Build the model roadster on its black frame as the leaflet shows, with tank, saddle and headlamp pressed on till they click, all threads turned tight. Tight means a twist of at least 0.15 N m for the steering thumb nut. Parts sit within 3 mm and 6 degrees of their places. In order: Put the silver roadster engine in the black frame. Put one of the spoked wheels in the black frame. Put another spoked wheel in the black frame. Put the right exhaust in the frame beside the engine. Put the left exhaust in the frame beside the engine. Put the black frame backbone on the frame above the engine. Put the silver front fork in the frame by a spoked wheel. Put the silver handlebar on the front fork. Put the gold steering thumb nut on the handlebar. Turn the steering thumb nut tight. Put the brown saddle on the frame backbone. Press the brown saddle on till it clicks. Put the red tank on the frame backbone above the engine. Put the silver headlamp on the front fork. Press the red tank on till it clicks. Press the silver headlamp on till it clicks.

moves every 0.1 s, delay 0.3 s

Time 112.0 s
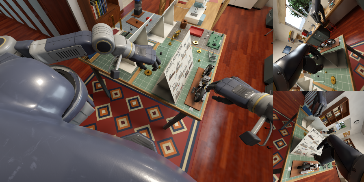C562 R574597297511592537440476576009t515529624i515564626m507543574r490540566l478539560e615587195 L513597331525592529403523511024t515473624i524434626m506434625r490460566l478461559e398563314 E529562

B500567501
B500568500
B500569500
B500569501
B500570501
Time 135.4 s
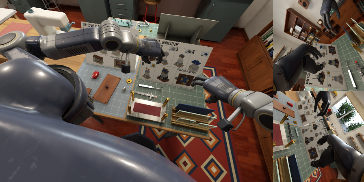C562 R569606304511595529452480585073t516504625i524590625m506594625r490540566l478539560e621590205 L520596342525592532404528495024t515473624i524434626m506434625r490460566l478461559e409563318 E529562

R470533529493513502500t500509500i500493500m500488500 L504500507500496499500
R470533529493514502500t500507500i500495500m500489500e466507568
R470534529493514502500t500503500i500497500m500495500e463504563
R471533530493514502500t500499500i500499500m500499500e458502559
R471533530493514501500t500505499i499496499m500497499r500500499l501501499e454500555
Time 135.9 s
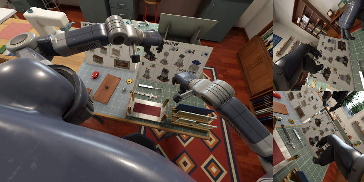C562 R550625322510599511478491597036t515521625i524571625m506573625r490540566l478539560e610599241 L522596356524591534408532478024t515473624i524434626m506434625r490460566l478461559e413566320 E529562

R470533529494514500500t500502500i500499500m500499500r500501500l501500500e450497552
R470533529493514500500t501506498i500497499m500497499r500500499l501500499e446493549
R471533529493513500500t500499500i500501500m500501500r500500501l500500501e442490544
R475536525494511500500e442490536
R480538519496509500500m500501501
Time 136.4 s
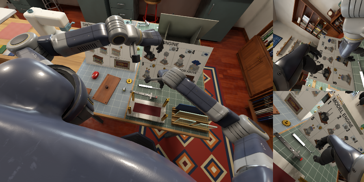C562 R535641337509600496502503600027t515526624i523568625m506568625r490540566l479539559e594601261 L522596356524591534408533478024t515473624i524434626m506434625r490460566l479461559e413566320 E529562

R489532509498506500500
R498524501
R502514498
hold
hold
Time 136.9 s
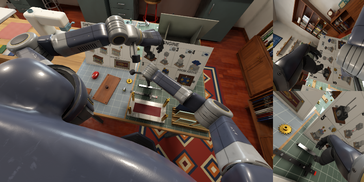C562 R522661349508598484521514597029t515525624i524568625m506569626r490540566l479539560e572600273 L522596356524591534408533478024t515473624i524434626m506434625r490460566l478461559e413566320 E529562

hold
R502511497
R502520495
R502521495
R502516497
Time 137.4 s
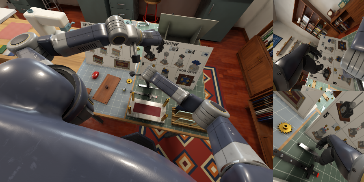C562 R522664350507599485521514597029t515525624i524568625m506569626r490540566l479539560e571601273 L522596356524591534408533478024t515473624i524434626m506434625r490460566l478461559e413566320 E529562

R502509498
hold
hold
Rt500504501i500498501m500495500
Rt500505500i500497500
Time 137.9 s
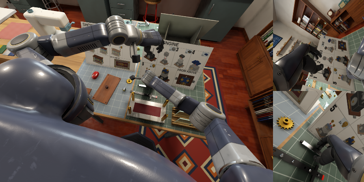C562 R522672349507599484521514597028t515525624i523568625m506569626r490540566l479539560e569603272 L522596356524591534408533478024t515473624i524434626m506434625r490460566l478461559e413566320 E529562

Rt500505500i500496500m500494499
Rt500506500i500495500m500494500
Ri500496500m500495500
Rt500505500i500496500m500495500
Rt500500499i500495500m500500499
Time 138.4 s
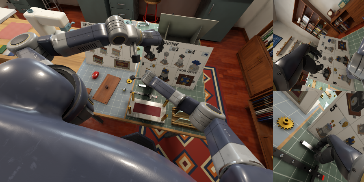C562 R522672349507599485521514597018t515531625i523564625m506562625r490540566l479539560e570603272 L522596356524591534408533478024t515473624i524434626m506434625r490460566l478461559e413566320 E529562

hold
Rt500507498i500499499m500496498r500500499l500500499
Rt501516496i499497498m499492498r500500497l500500498
Rt502522493i499494497m499490496l501500497
Rt502522493i499491497m499489496r500500497
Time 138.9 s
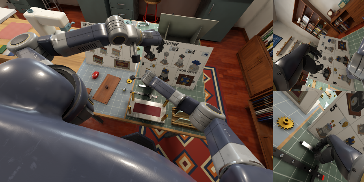C562 R522672349507599484521514597014t515531624i524560626m506560625r490540566l479539560e570603272 L522596356524591534408533478024t515473624i524434626m506434625r490460566l478461559e413566320 E529562

R502499497t502520493m500489495r500500497l501501497
R502491497r500500497
R502481497m499488495r500500497l500500498e493488511
R504472495501498500500i498491497r500500497l500500498
R509468491502497500500
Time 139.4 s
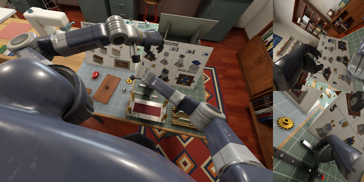C562 R522671349508598484521514597011t515534624i524560625m507560626r490540562l479540555e570603271 L522596356524591534408533478024t515473624i524434626m506434625r490460566l478461559e413566320 E529562

R517467484503493500500r500501497l500501498
R524466477505490501500
R529466472506488501500e533499483
R531466471506487500500r500501499l500501498e533496481
R531467471506487499500e530495480
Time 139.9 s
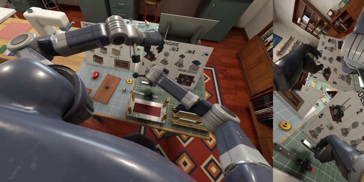C562 R529653343508599491511508599011t515534624i524561625m506559626r490541558l479541553e585603266 L522596356524591534408533478024t515473624i524434626m506434625r490460566l479461559e413566320 E529562

R530468471507487499500e528494479
R530468472507486499500r499501499e527491478
R530467472506486498500e525488478
R531467471506487498500e523486477
R531467471506487498500e523484476
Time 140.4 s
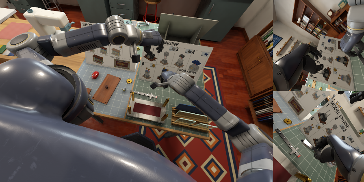C562 R544634329509599507486494599011t516534624i524561625m506559626r490542556l478542551e606602246 L522596356524591534408533478024t515473624i524434626m506434625r490460566l478461559e413566320 E529562

R532467471506487497500e521481475
R532467472506487497500e519479474
R531467472506487497500e517477473
R531468472506487496500e514476472
R531468473506487496500t500519493m500488494r500501500
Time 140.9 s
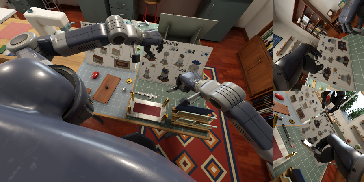C562 R560615315511597522462483591011t516534624i524561625m506559626r490542556l478542551e619594222 L522596356524591534408533478024t515473624i524434626m506434625r490460566l478461559e412566320 E529562

R529471474506488496500
R523477479504491497500
R517485486502494498500
R510493493501497499500
hold
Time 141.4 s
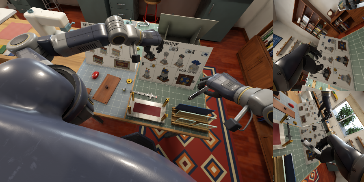C562 R574598302512593536442477578011t515534624i524560625m506559626r490543556l478542551e622586198 L522596356524591534408533478024t515473624i524434626m506434625r490460566l478461559e412566321 E529562

hold
hold
hold
hold
R503501496
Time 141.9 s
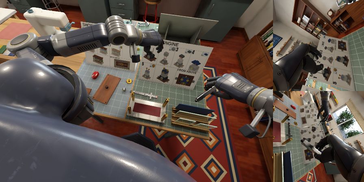C562 R576596301512592537440477577011t515534624i524560625m506559626r490543556l478542551e621586196 L522596356524591534408533478024t515473624i524434626m506434625r490460566l478461559e412566320 E529562

R503501494
hold
hold
hold
Lt500501500i499498500m500501500
Lt500509502i498488502m500508494
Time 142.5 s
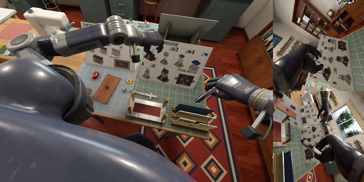C562 R576596300512592537440477577011t515534624i524560625m506559626r490543556l478542551e621586195 L522596356524591534408533478024t515473624i524434626m506434625r490460566l478461559e412566320 E529562

Lt500523502i497474502m499521476
Lt500533499i493467498m500522460
Lt500530497i493474496m500513460
Lm501502478
Lm501501491
Lm500499495
hold
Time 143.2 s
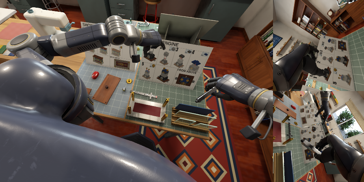C562 R576596300512592537440477577011t515534624i524560625m506559626r490543556l478542551e621586195 L522596356524591534408533478061t515504625i517400626m505458586r490460566l478461559e412566320 E529562

Rt500519494m499487493 L502505496500504502500t500487501i499508501
L501512494501509505500t500484500i499511501
L500518491501516508500t501485497i500512501
L498524490501522510500t500489492i500513492
L498527489501526511500t501488484i500513487
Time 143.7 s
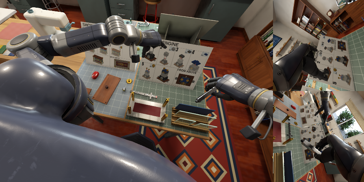C562 R576596300512592537440477577011t515534625i524560625m506559625r490543556l478542551e621586195 L522597356524591533407531482062t515505624i515400625m506456574r490460566l478461559e412565321 E529562

L498529488501527512500t501490486i501512483
L498530488501528511500t501489490i502510489
L498530488500528511500t501489496i502510495e509517504
L498529488500528510500t500497500i500501499e513512507
L498529488500529510500t500494498i501506498m501500498r500500498l500499499e515511508
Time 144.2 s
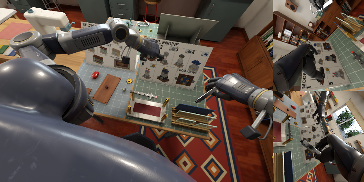C562 R576596300512592537440477577011t515533625i523560625m506558625r490543556l478542551e621586195 L519611351518595526404512525030t516484608i516422610m506456574r490460566l479461559e417569324 E529562

L498529488499529509500t499500500i500504500m501500500r500500499l501500500e517512508
L497529489499528509500t500499500e518510508
R502502497 L497529489499528509500t501500501i500499501r500500501e520507509
L497529489499529508500t501494499i501506498m500500499r500500499l500500499e522506509
L497529489498529507500t500499500i500501500m499500500r500500501l500500501e522508507
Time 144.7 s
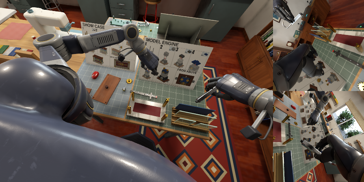C562 R576596300512592537440477577011t515533625i523560625m506558625r490543556l478542551e621586195 L518626346513598517427498568017t517475606i517430607m506456573r490460565l478461559e426572329 E529562

L498529489497529506500t500497499i500504499m500500499r500500499l500500499e524509506
L498530489497529506500t500502500i500497501m500500501r500500501l500500501e526509505
L497530489497529506500i500498501e526508504
L497532489497528505500t500502501e526510502
L498537490497525504500e525514499
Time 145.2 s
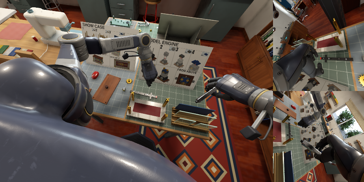C562 R576596300512592537440477577011t515533625i523560625m506558625r490543556l478542551e621586195 L515642340507599508474494596013t517473606i517434607m506456574r490460566l479461559e442576335 E529562

L498536493498518503500e519515497
L499529496499509501500e508513496
L500518498500503500500
L500508499
R502501497
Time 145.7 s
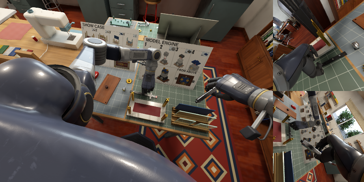C562 R576596300512592537440477577011t515533625i523560625m506558625r490543556l478542551e621586195 L513662335500600499523501597016t517475607i517432608m506456574r490460566l478461560e461583336 E529562

hold
hold
hold
L501500498
L501500497
L501500496
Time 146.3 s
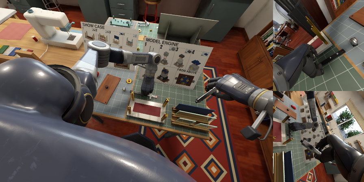C562 R576596299512592537440477577011t515533625i523560625m506558625r490543556l478542551e621586195 L513665335500600500524500597016t517475607i517432608m506456574r490460566l478461560e461584335 E529562

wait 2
L500500499
hold
L500505499
L500514500
L501521500
L501523500
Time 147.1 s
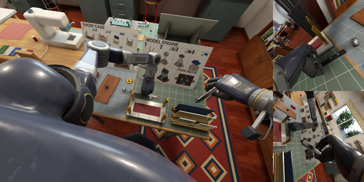C562 R576596299512592537440477577011t515533625i523560625m506558625r490543556l478542551e621586195 L513665334500600500524500597016t517475607i517432608m506456574r490460566l478461560e461584335 E529562

L500521500
L500516499
L501510498
hold
L501502498
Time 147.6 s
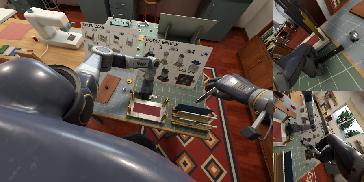C562 R576596299512592537440477577011t515533625i523560625m506558625r490543556l478542551e621586195 L513675335500600499524501597016t517475607i517432608m506456574r490460566l478461560e464589333 E529562

Rt499520492 Li499499500
hold
Lt500495500i500505500
hold
Li501505500
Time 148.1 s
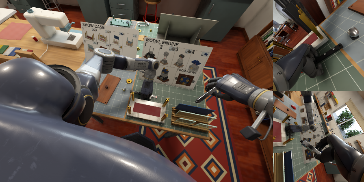C562 R576596299512592537440477577011t514533624i523559625m506558625r490543556l478542551e621586195 L513677335500600499525501597015t517475607i517432608m506456574r490460566l478461560e466591332 E529562

L500500499t501498500i501505500
Lt500498500i500505500
Lt500498500i500505500
Rt501520493m500488494 Lt500497500i500501500
Lt500500499i500502499r500500499l500500499
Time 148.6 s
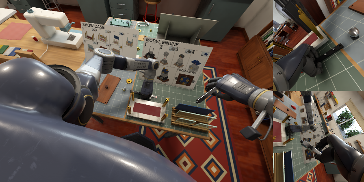C562 R576596300512592537440477577011t514533624i523559625m506558625r490543556l478542551e621586195 L513678334500600499524501597006t518469607i518440608m506456574r490460566l478461560e465591332 E529562

Lt501497497i501504497m500500498r500499498l500499498
Lt501495496i502507496m500500497r500500497l501500497
L501495499t501494497i501506497m500500497r500500497l501499497e492494503
L500484499t500494498i501508497m500500497r500500497
L499473500500498500500m500500497r500500497l501499498
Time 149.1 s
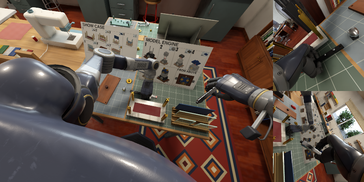C562 R576596300512592537440477577011t514533624i523559625m507558625r490543556l478542551e621586195 L513678334500600500524500597004t518468606i519441608m507456573r490460564l478461558e465591332 E529562

L497467500501494500500m500500497r500500497l500500498
L493463500503486499500t500494497m500500497l500500498e460483504
L488460500504478498500m500500497r500499497l500500498e445481499
L484458500504473497500e437483492
L483458501505471496500m500500497r500499497l500499498e437484486
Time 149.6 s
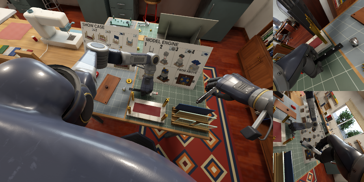C562 R576596299512592537440477577011t514533624i523559625m507558625r490543556l478542551e621586195 L511663335501600502514498599004t518468607i518441608m507456568r490460560l479460554e455583335 E529562

Rt502520493 L483459501505471496500e439485480
L484459500504471495500e441486474
L484459500504471494500m500499498r500499499l500499499e444487469
L484459501504471493500e448489464
L484460501504471493500e451491459
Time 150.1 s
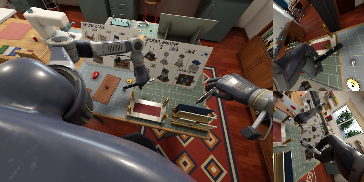C562 R576596299512592537440477577011t515533624i523559625m507558625r490543556l478542551e621586195 L503642337504599512465490593004t518468607i518441609m507456564r490459557l478459552e431575331 E529562

L484460501504471492500r499499499e456491456
L484460501504471492500
L484459500503471491500
L484460501503472490500e470498448
L485462501503473490500e474497448
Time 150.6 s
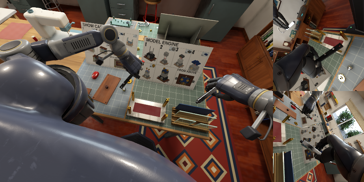C562 R576596300512592537440477577011t515533624i523559625m507558625r490543556l478542551e621586195 L493617339509597525417494555005t518468607i518441609m507455563r490458556l478458551e403566310 E529562

L487467501502477491500e481500454
L491475500501483493500e488504464
L496486500501490496500e493506476
L500495499
L502499499500499500500
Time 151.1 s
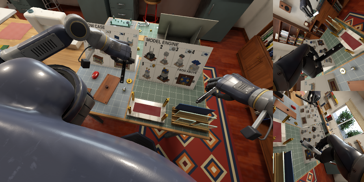C562 R576596300512592537440477577011t515533624i523559625m507558625r490543556l478542551e621586195 L485597340512593534401509512005t518468607i518441609m507455563r489457556l478458551e392562289 E529562

hold
hold
hold
hold
hold
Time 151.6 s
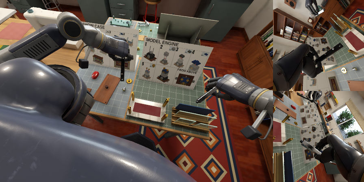C562 R576596300512592537440477577011t515533624i523559625m507558625r490543556l478542551e621586195 L484596340512593534401510509005t518468607i518441609m507455563r489457556l478458551e391561287 E529562

hold
R503502499
R503502500 L502500498
Lt499494497i502508495
Rt502520494
hold
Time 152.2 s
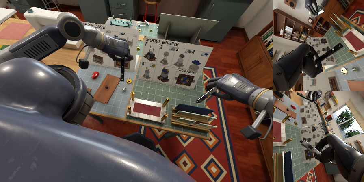C562 R577596300512592537440477577011t515533624i523559625m507558625r490543556l478542551e621586196 L484596340512593534401510509005t518468607i518441609m507455563r489457556l478458551e391561287 E529562

hold
B500498501
B498492503
B496483506
B494474510
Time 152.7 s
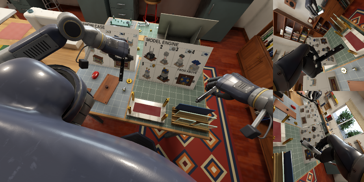C562 R577596300512592537440477577011t516533625i523559625m507558625r490543556l478542551e622586196 L484596340512593534401510509004t517468607i519441608m507455563r489457556l478458551e391561287 E529562

R506502494 B492466513
B490458515
L501502501 B488450515
B488444519
B487441523
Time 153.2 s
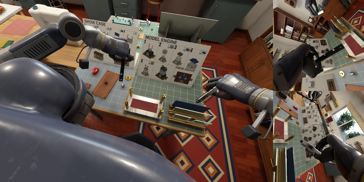C562 R577596301512592537440477577011t516533625i523559625m507558625r490543556l478542551e621586199 L484595341512593535401510509004t517468607i519441608m507455563r489457556l478458551e391562290 E529562

R502503507 B486439525
B486435527
R492497494501499500500 B486434527
B484434526
B484436525
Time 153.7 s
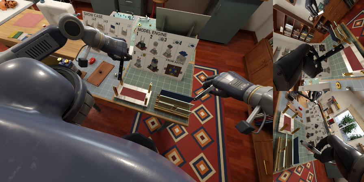C562 R572597302511593536440477577011t516533625i523559625m507558625r490543556l478542551e616585201 L480597342512593534401509509004t517468607i519441608m507455563r489457556l478458551e384564286 E529562

B485438525
B486440524
B487444522
Lt501495497 B489449519
B490456516
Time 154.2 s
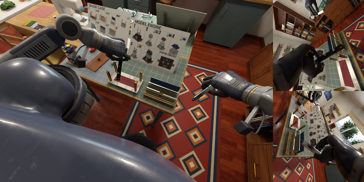C561 R572596305511592538440476576011t516533625i523559625m507558625r490543556l478542551e617585208 L480595344512593535401509509004t517468607i519441608m507455563r489457556l478458551e385565292 E529562

Rt502521493i499493498 B492464513
B493472511
B495479509
B497487505
B498494503
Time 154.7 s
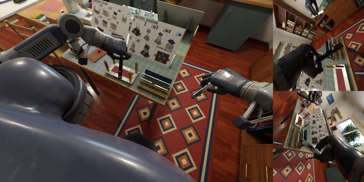C561 R574596307511592537439477576011t516533625i524560625m507558625r490543556l478542551e622585211 L482596347512593535401510509005t518468607i519441608m507455563r489457556l478458551e390564297 E529562

B499496505
B500493510
B500488517
Rt500520493 B500483524
B501478530
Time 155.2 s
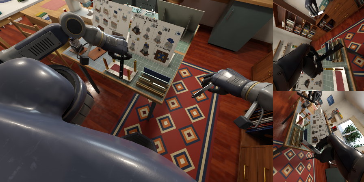C561 R575596307511592537439477576011t516533625i524560625m507558625r490543556l478542551e622585210 L482596347512593535401510509005t518468607i519441608m507455563r489457556l478458551e390564296 E529562

B501474536
B501469543
B501465548
B502462553
B504459560
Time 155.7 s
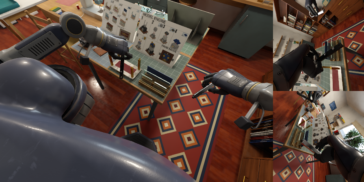C561 R575596307511592537440477576011t516533625i524560625m507558625r490543556l478542551e621585210 L482596347512593535401510509005t518468607i519441608m507455563r489457556l478458551e390563297 E529562

B506455565
B505451568
B503448570
B502447573
B502445576
